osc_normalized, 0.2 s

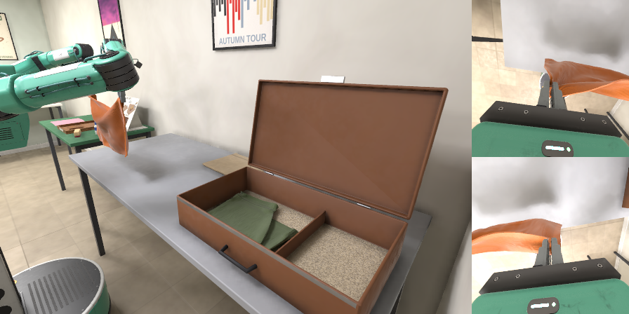R 480 -197 1200, 0 0 -100, 0 -100 0, 6. L 479 199 1202, 0 0 -100, 0 -100 0, 6. Base. Camera 27 -1348 1345, 66 66 -35, 70 -71 -1

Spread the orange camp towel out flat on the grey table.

[0.000, 0.000, 0.000, 0.000, 0.000, 0.000, 0.87, 0.000, 0.000, 0.000, 0.000, 0.000, 0.000, 0.87, 0.000, 0.000, 0.000]
